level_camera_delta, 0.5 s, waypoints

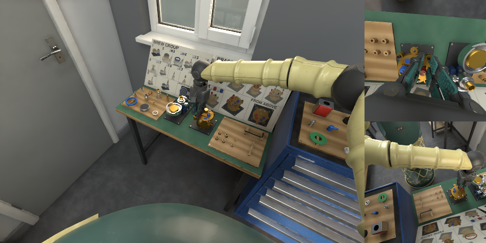R 79 620 633, 0 100 0, -73 -1 68, 17. Camera 1473, 0 74 67, 100 0 0

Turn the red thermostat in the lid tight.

R494500521499623500493
